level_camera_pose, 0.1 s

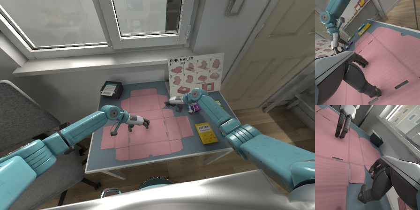R 100 627 439, -7 100 4, -88 -9 46, 27, tips 16 18 106, 16 76 108, 6 43 74. L -112 637 306, 0 100 2, -97 0 -24, 83, tips 15 2 124, 21 -97 126, 4 -95 124. Base. Camera 653, 0 80 60, 100 0 0
R525657360493600504412491546027t500500500i500500500m500500500 L472659326500600502403500476083t500500500i500500500m500500500 B500500500

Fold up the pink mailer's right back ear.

R525657360492600504412491546027 L471662325496600499403496476083i501503501m500499502
